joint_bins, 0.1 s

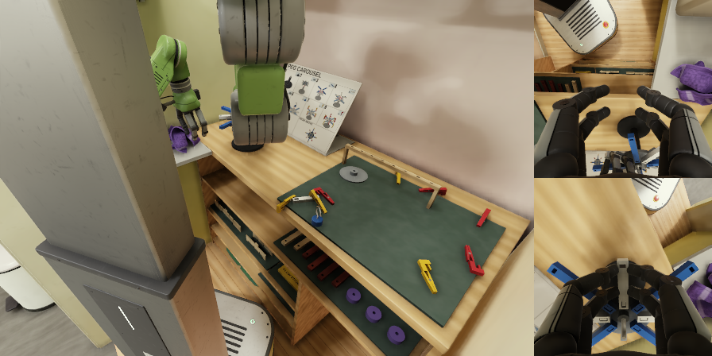R joints -25 13 49 50 118 151 28, 529 15 139, -2 0 -100, -43 91 1, 8, tips 18 -12 145, 18 12 145, -18 12 144, -18 -12 144. L joints -9 -49 77 94 116 156 0, 365 141 155, 10 -6 -99, 56 83 0, 38, tips 18 27 147, 18 -27 147, -18 -27 147, -18 27 147. Torso joints 751. Base. Camera -326 -342 558, 76 25 -60, 31 -95 0

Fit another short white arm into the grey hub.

128 128 127 128 128 128 128 0 128 120 133 128 139 137 128 138 136 128 118 135 128 128 128 128 128 128 128 76 128 128 128 128 128 128 128 128 128 128 128 128 128 128 128 128
